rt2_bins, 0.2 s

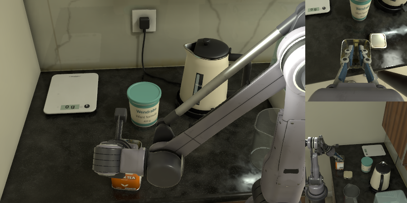R 354 41 99, 40 -58 -71, -83 -56 0, 15. Camera -45 426 714, 49 -60 -63, -77 -64 1

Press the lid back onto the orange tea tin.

0 128 128 130 128 128 128 197
